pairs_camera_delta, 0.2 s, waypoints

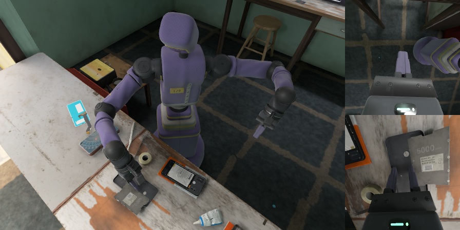R -122 251 748, 36 77 53, -63 62 -48, 25. L 329 76 788, -36 81 46, -71 -56 43, 0. Camera 759, 0 -62 -79

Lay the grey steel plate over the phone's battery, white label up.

R: position x=+0 y=-4 z=-4 rotation rx=+0.3 ry=+0.0 rz=+0.3 grip=+1 | L: position x=+0 y=+0 z=+0 rotation rx=+0.2 ry=-0.3 rz=-0.2 grip=+1
